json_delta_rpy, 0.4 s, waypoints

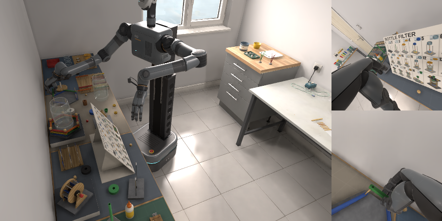R 642 -498 80, 0 -1 -100, 87 -49 0, 4, tips 16 33 123, 24 54 125, 6 54 124, -14 42 57. L 544 341 271, 0 1 -100, -87 -50 0, 96, tips 17 13 122, 29 -106 123, 6 -107 125, -18 -107 121. Base. Camera 1332 1136 1143, -64 -47 -61, -63 78 6

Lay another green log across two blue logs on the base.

{"right": {"position": {"x": 1.5, "y": -2.2, "z": -1.9}, "grip": 0.00, "thumb": {"thumb_x": 5.3, "thumb_y": 34.6, "thumb_z": -16.4}, "index": {"index_x": -2.0, "index_y": -19.5, "index_z": -9.3}, "middle": {"middle_x": 0.0, "middle_y": -15.2, "middle_z": -8.2}, "ring": {"ring_x": 0.2, "ring_y": -0.8, "ring_z": 0.4}}, "left": {"position": {"x": -0.2, "y": -0.3, "z": 0.3}}}
